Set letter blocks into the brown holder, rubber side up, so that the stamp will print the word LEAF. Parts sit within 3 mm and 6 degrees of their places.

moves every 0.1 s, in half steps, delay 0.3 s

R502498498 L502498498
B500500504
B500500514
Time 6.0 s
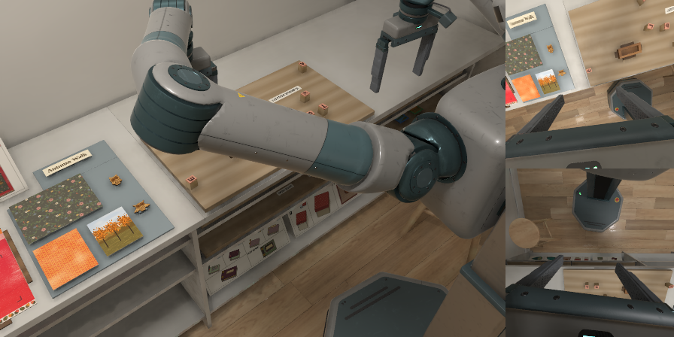C546 R587676488500600500413500451128e639630552 L459679454500600500587500549128e473599370

B500500527
B500500540
B500500552
B500500562
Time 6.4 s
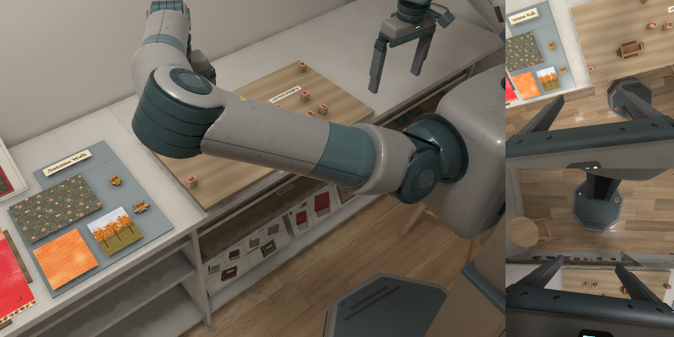C546 R585676488500600500414500449128e636630552 L458679450500600500586500551128e473599368

B500500569
B500500574
B500500577
L504496501 B500500577
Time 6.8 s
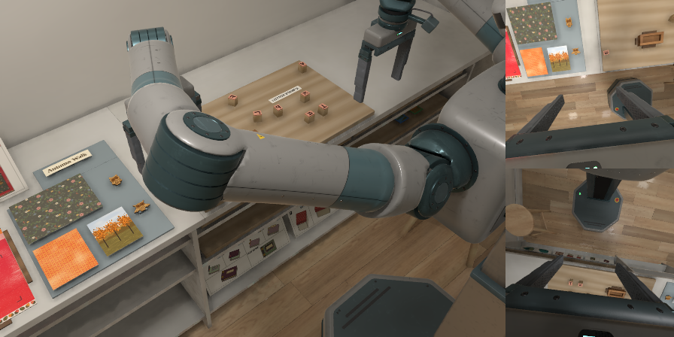C546 R572676480500600500423500436128e615630552 L453679422500600500577500564128e480599346

B500500574
B500500568
B500500559
R504500503 B500500549
